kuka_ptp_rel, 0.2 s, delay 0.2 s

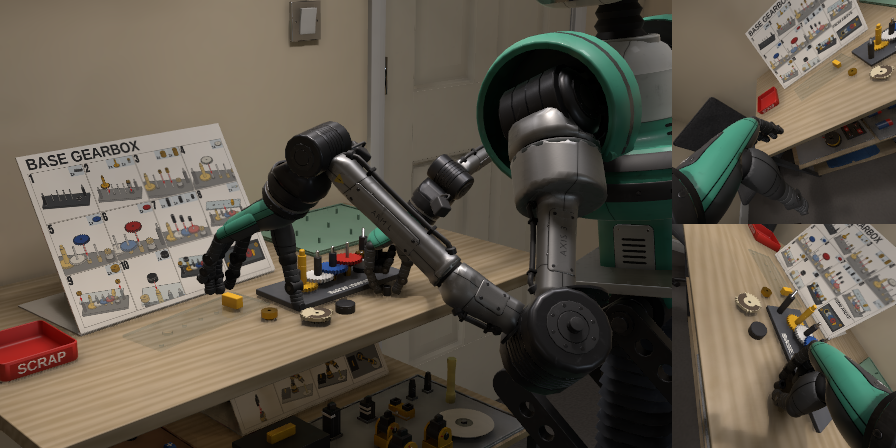R joints 79 40 -102 116 32 -54 63, 435 -14 16, 0 0 -100, 85 53 0, 7, tips 15 31 124, 16 63 125, 6 44 74, -10 40 66, -22 39 59. L joints -21 33 58 134 63 -91 -8, 315 456 174, 0 0 -100, -100 0 0, 96, tips 15 12 123, 21 -106 124, 4 -106 125, -13 -107 122, -28 -104 102. Torso joints 232. Base. Camera -413 1284 580, 57 -77 -28, -80 -59 0

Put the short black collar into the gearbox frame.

R: GRIP(0.2)
R: SET_thumb({thumb_x -0.9, thumb_y 1.7, thumb_z 0.0})
R: SET_index({index_x 0.0, index_y -2.3, index_z 0.1})
